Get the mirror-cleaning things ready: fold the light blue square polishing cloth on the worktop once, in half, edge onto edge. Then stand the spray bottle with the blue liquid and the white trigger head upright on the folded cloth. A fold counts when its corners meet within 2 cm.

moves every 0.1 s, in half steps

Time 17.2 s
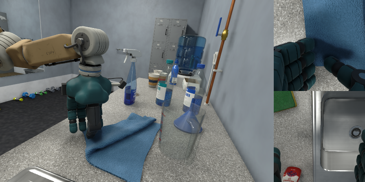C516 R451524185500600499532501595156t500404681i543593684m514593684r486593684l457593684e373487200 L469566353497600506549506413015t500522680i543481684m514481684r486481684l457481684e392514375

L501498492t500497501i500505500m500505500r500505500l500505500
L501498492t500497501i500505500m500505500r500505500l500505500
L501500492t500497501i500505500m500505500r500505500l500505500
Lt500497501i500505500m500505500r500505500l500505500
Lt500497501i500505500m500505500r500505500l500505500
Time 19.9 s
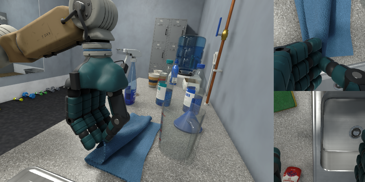C516 R451524185500600499532501595156t500404681i543593684m514593684r486593684l457593684e373487200 L486552326512599495589487456000t500511680i543494684m514494684r486494684l457494684e403509360

L515520473496482494500
L512524477497486495500
L509526480497488495500
L502518488497492495500
L497506497
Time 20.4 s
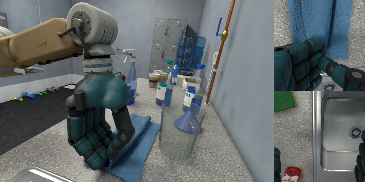C516 R451524185500600499532501595156t500404681i543593684m514593684r486593684l457593684e373487200 L489559321516599494593483466000t500511680i543494684m514494684r486494684l457494684e402510355

hold
L498494499500500500500
L498496499
hold
hold
Lt500487493i500504497m500504497r500504497l500504497
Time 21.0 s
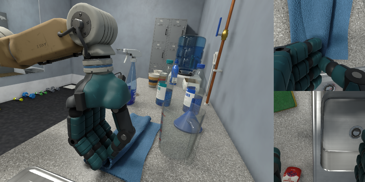C516 R451524185500600499532501595156t500404681i543593684m514593684r486593684l457593684e373487200 L489559321516599494593483466000t500511680i543494684m514494684r486494684l457494684e402510355

L498496499t500503498i500492499m500494499r500494499l500492499
L501496498t500514500i500484500m500488500r500488500l500484500
L503496497t500516501i500487500m500481501r500481501l500487500
L503496497t500518502i500485501r500484501l500485501
L505496497t500511501i500491500m500491500r500491500l500491500
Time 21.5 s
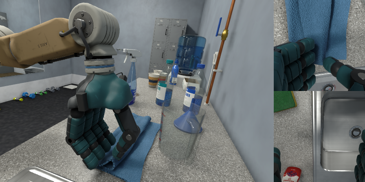C516 R451524185500600499532501595156t500404681i543593684m514593684r486593684l457593684e373487200 L491559321516599494592483466019t500523680i543478684m514478684r486478684l457478684e403510355

L505496497
L503494497
L496482501
L485466506
L482462528501500503500
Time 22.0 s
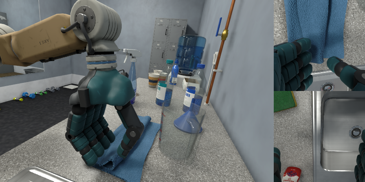C516 R451524185500600499532501595156t500404681i543593684m514593684r486593684l457593684e373487200 L491555321516598494592483466030t500529680i543474683m514474683r486474683l457474683e403509355

L483468551501502503500
L486482573
L490494587499500502500
L493496589501500504500
L493496584
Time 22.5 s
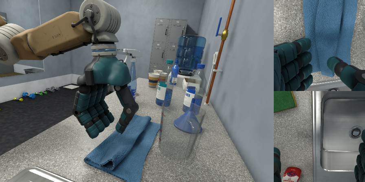C516 R451524185500600499532501595156t500404681i543593684m514593684r486593684l457593684e373487200 L488552340514599495593485465030t500530680i543474683m514474683r486474683l457474683e402507371

L492496567
L494496549
L495496526502502501500
hold
L496496499500500500500
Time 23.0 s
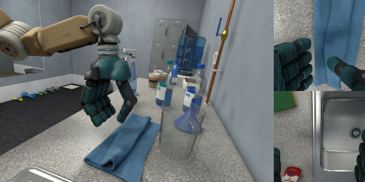C516 R451524185500600499532501595156t500404681i543593684m514593684r486593684l457593684e373487200 L487552352513599495592486464030t500530680i543474683m514474683r486474683l457474683e400505379

hold
hold
L501508498t500498500i500501500m500501500r500501500l500501500
L506520496t500495500i500505500m500505500r500505500l500505500
L508526494
